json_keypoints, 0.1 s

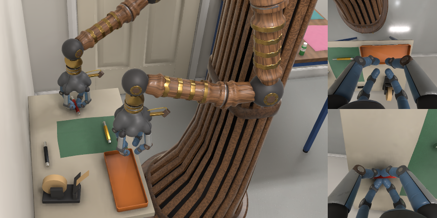R 534 -172 15, 0 0 -100, 61 79 0, 14, tips 0 -18 175, 12 -6 172, -4 15 173, -16 5 173. L 381 233 163, -1 0 -100, -71 71 0, 29, tips 0 24 179, 24 0 179, 0 -24 179, -25 0 179. Base. Camera 613 1172 1213, -25 -70 -67, -96 25 10
{"right": {"points": [534.2, -172.1, 134.9, 523.7, -185.6, 14.9, 544.5, -158.8, 14.9], "thumb": [0.0, -18.2, 175.2], "index": [12.5, -5.9, 172.3], "middle": [-4.1, 15.3, 173.5], "ring": [-15.5, 4.7, 173.3]}, "left": {"points": [381.5, 233.1, 282.7, 363.4, 250.0, 162.7, 398.3, 215.1, 162.6], "thumb": [0.0, 24.4, 178.8], "index": [24.2, 0.1, 178.7], "middle": [0.0, -24.5, 178.6], "ring": [-24.9, 0.0, 178.8]}, "base": [0.0, 0.0, 0.000]}

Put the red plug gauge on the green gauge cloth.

{"right": {"points": [533.6, -171.9, 140.6, 527.5, -179.9, 20.7, 539.8, -164.1, 20.6], "thumb": [0.0, 0.6, 163.6], "index": [-8.7, 2.6, 158.3], "middle": [2.0, -9.8, 157.0], "ring": [7.7, -2.9, 158.4]}, "left": {"points": [381.2, 233.1, 282.6, 363.0, 250.4, 162.7, 398.4, 215.0, 162.6], "thumb": [0.0, 24.4, 179.0], "index": [24.5, 0.0, 178.9], "middle": [0.0, -25.2, 178.9], "ring": [-25.2, 0.0, 178.9]}}
